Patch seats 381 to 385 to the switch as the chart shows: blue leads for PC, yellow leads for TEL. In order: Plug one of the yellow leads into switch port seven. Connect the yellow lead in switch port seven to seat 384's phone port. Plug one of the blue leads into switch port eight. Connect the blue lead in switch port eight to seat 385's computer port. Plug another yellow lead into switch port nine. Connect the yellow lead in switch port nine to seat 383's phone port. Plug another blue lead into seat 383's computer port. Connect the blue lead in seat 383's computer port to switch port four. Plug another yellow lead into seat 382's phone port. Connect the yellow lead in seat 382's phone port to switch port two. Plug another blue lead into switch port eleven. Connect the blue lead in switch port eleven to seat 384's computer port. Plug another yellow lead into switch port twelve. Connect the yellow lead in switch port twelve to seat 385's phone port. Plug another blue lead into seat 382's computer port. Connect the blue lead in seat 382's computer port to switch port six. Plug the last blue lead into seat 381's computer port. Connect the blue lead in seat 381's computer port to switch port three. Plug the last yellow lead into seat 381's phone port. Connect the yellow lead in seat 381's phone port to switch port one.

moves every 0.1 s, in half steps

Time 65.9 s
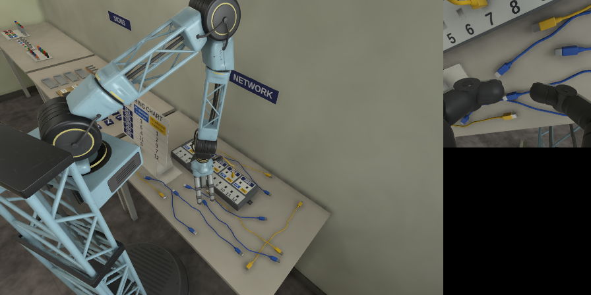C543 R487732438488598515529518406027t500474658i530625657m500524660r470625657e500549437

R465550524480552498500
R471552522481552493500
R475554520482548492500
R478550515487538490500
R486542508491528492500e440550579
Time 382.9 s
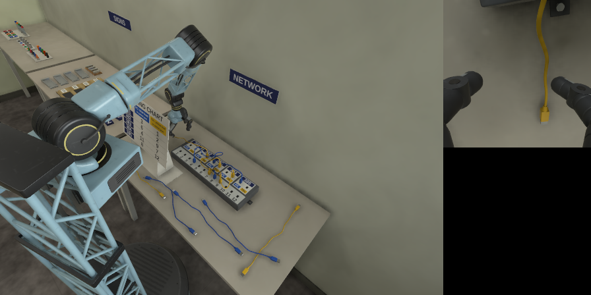C543 R454747544505600503418506443085t500445676i530625657m500553678r470625656e481587476

R513510510499500502500
R511510509498500503500t500498499
R510510511
R512508512499500502500t500499500
R508508510499500502500
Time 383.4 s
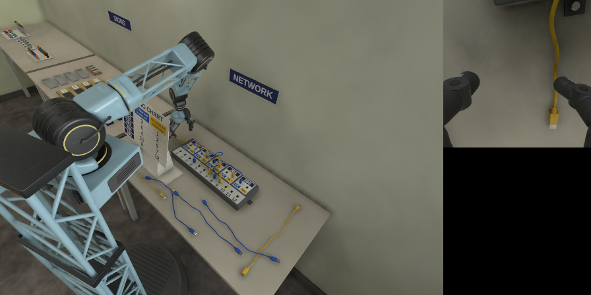C543 R457749546503600501418504443090t500443676i530625657m500555678r470625656e483593475

R510508511498500503500
R510510511
R512510512499500502500
R510510511498500503500
R513508510
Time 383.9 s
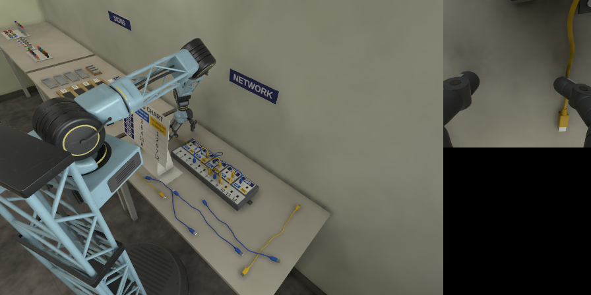C543 R460752549501600499418500443090t500442676i530625657m500555678r470625656e485598474

R509508508499500502500
R506506506
hold
hold
hold
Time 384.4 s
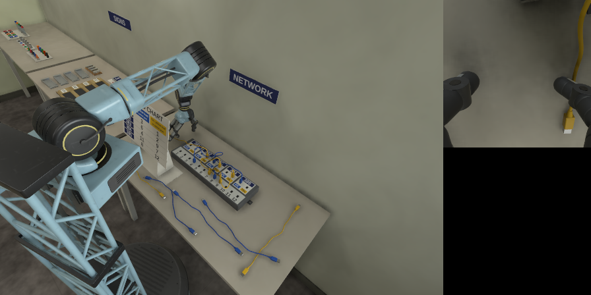C543 R461753550500600499418500443090t500442676i530625657m500555678r470625656e486601474

R500474500t500503500m500497500
R499448497497504501500t500507500m500493500e509464489
R498422480484516500500t500510498m500490498e506456490
R495414460470530499500t500512493m500488492
R485412450462536498500t500512488m500488487
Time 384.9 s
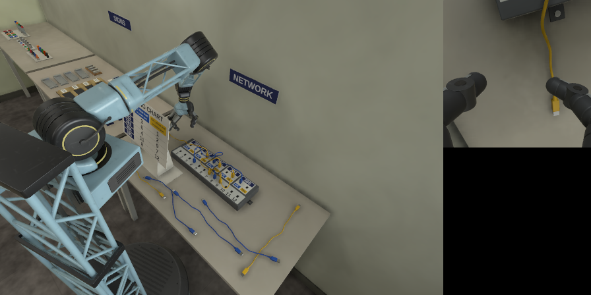C543 R460736545500599486410494456066t500454673i530625657m500543673r470625656e486591472

R480418440458540501500t500511485m500489485
R479430430457542503500t500511487m500490489
R481446422458542505500t500508492m500490494
R483464414459542506500t500505496m500490498e521506484
R483478409461544507500t500503499m500494500
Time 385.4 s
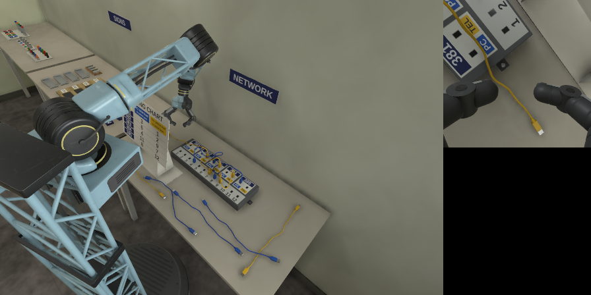C543 R455721524485588456402482497036t500468656i530625657m500527660r470625656e487585471

R485488406462546506500t500503501m500495500
R488496405462546506500t500505502m500496500
R492504410463546504500t500507501
R497514415464546502500t500505500
R508530423466548499500t500504500
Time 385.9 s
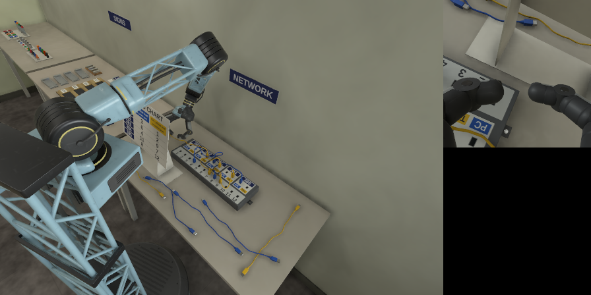C543 R452722500461571442410486542025t500474658i530625657m500522660r470625656e496588463

R518546429470548496500t500499499m500498499r500499501
R518566437476544493500t500503498i500496504m500491496r500495504e537552468
R513580443482536492500t500501500i500501500m500499500r500500501e532560473
R496574456490520494500t500503499i500499501m500496499r500499501
R484556472t500501501i500501499m500504502r500503498
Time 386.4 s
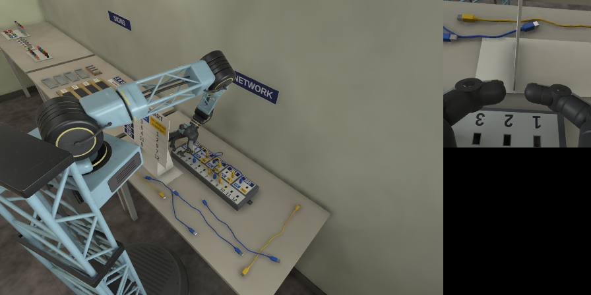C543 R454739486447564444427500568019t500476657i530623659m500518659r470623658e504601457

R484530484i500501499
R494510494i500503497
Rm500502501
R500500500500500500500
Rt500503500i500502498m500499500
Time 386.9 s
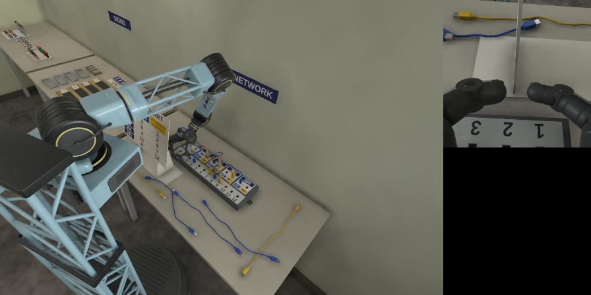C543 R452741485448564444427500568022t500476658i530622659m500521660r470625657e503603457

R496504495t500502499m500497499r500499501
R492510490t500506498i500499500m500491496r500497503
R486516485t500500501i500503497m500499500r500499500
R483518481t500504499i500502498m500494498r500498501
R482520480t500500501i500503497m500503502r500502498
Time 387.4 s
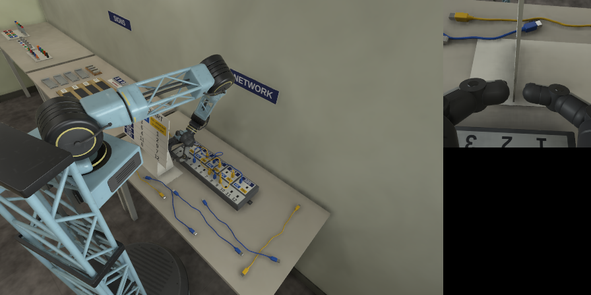C543 R449745481448564444427500568012t500480657i530620661m500515658r470622659e503605457

R483520478498498499500i500503497
R485518482
R489512487t500499500i500507494
R495506493i500507494
Ri500505496
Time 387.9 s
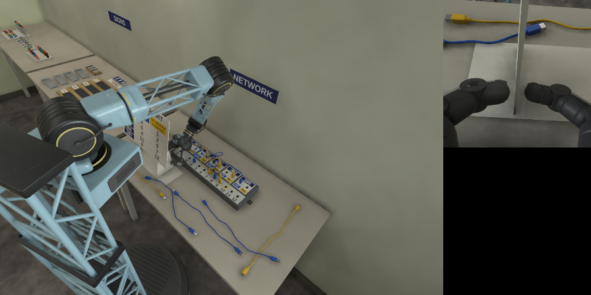C543 R447748478448564443426501567016t500479658i530623659m500518660r470625657e503607458

Ri500503497
hold
Rt500502500m500499500
Rt500505500m500495500
hold
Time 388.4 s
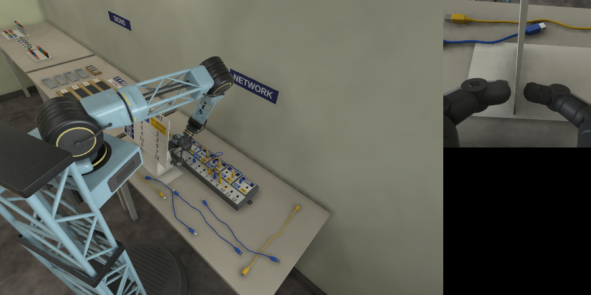C543 R447748478448564443426501567011t500482658i530625657m500516660r470625657e503607458

Rt500504500m500495500
Rt500504500m500495500
Rm500495500
Rt500503500m500495500
Rt500501500m500496500
Rt500501499i500499501m500498499r500498501
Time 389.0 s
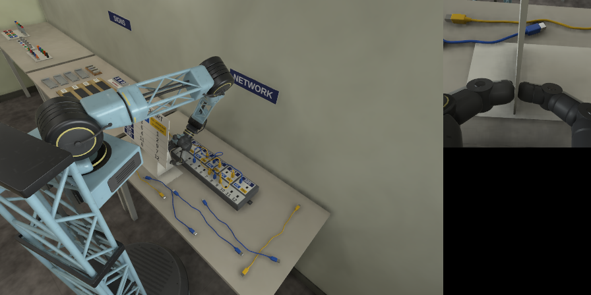C543 R447748478448564443426500567000t500486658i530625657m500509660r470625657e503607458

Rt500502498i500493506m500495497r500493506
Rt500504497m500493495r500493506
Ri500493506r500492506
Rt500505498i500492506m500492496r500492506
Ri500492506r500492506
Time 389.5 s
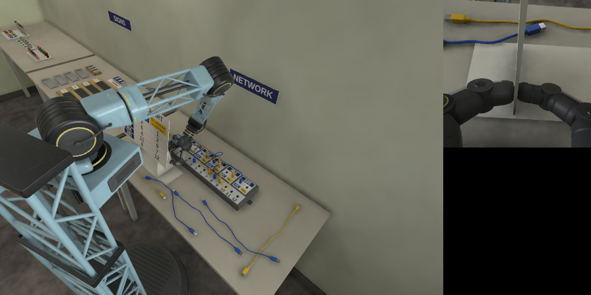C543 R446748478448564443426501567000t500487657i530615665m500508659r470614665e503607458

Ri500492506r500492505
Ri500492505r500492505
Ri500492505r500492505
Ri500493504r500492505
Ri500493504r500492505
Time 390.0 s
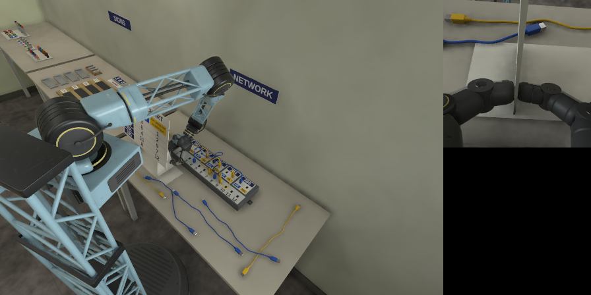C543 R447748478448564443426500567000t500487657i530604672m500508660r470602673e503607458

Rr500493504
R498500499
Ri500497501
R498500496
R496500495i500497501
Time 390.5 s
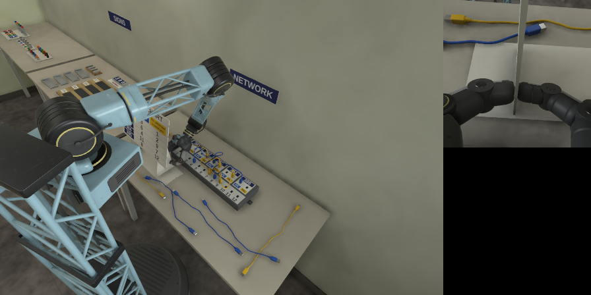C543 R446748478448564443426500567000t500487657i530598675m500508660r470597676e503607458

Ri500496501r500499500
hold
hold
R498500499r500498500
R495500497
R490500494
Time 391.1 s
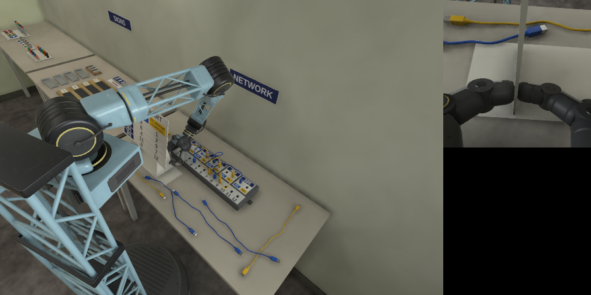C543 R446748477448564443426500567000t500487657i530594676m500508660r470594676e503607458

R487500490
R482500487
R480500483
R477500484
R479500485
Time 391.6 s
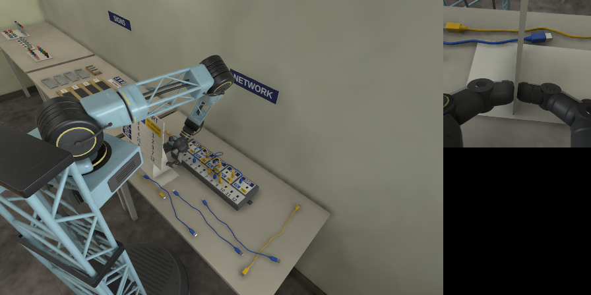C543 R442748474448564443426501568000t500487657i530594676m500508659r470594676e503606458

R480500486
R484500488
R487500490
R490500494
R493500496
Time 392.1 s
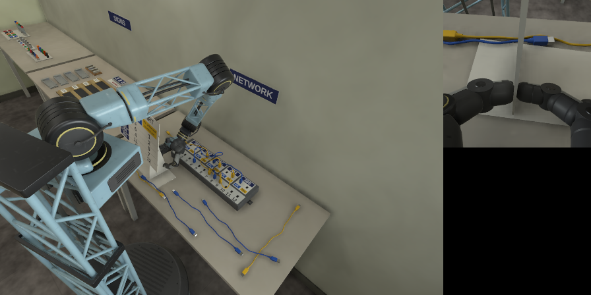C543 R438748472448564443426500568000t500487658i530594676m500508660r470594676e503605458

hold
hold
R501500498
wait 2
Rt500502499m500496498
Rt500500499m500499500
Rt500499500m500501500
